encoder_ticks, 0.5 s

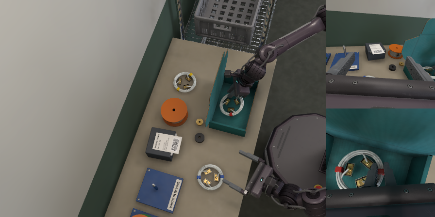R joints 30 4 -60 71 -28 -59 -119, 501 106 63, 37 19 -91, 46 -89 0, 13. L joints -46 10 48 112 -41 20 -156, 353 454 232, 98 -12 -18, -12 -99 1, 110. Torso joints 871. Base. Camera 308 751 1441, 29 -30 -91, -89 -44 -14
2393,2090,1365,2858,1728,1378,697,13,1527,2156,2589,3319,1584,2279,269,110,871,0,0,2048

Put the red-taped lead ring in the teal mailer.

2404,2080,1314,2782,1782,1445,685,4,1528,2158,2589,3317,1584,2279,269,110,871,0,0,2048
